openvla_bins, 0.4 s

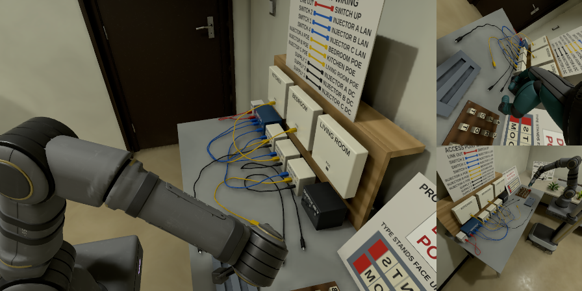R 106 231 562, 30 77 56, 7 -61 79, 9, tips 14 24 91, 15 54 92, 5 37 62. Base. Camera 1455, -7 -81 -58

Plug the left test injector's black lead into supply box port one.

117 111 216 147 184 196 26 128 128 128 128 128 128 128 128 128 128 128 128
